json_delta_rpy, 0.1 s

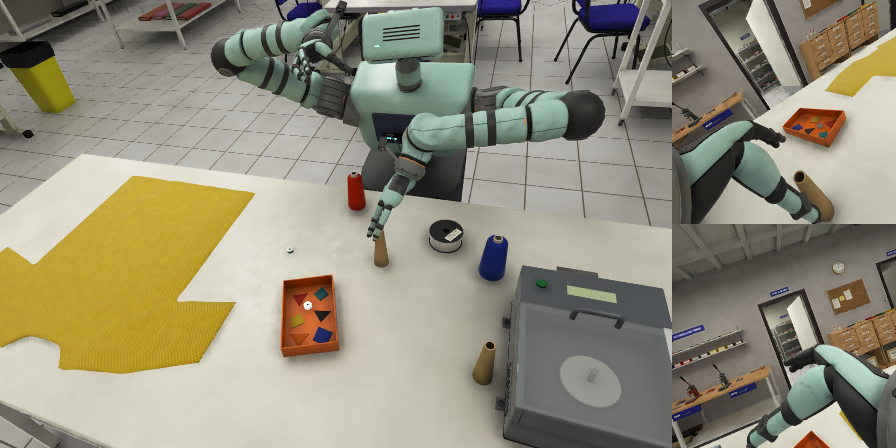R 483 -80 1240, 59 76 -27, 80 -54 26, 81, tips 13 -10 103, 18 89 104, 3 90 105. L 562 28 945, 11 -31 -94, -99 4 -12, 81, tips 13 10 103, 20 -87 105, 5 -89 105. Camera 1198 223 1563, -67 -31 -68, -33 94 -11

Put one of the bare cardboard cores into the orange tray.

{"left": {"position": {"x": -0.3, "y": 0.2, "z": -1.5}, "grip": 0.94, "thumb": {"thumb_x": 0.2, "thumb_y": -8.3, "thumb_z": 1.1}, "index": {"index_x": -0.4, "index_y": 6.5, "index_z": 1.0}, "middle": {"middle_x": 0.2, "middle_y": 6.9, "middle_z": -0.4}}}
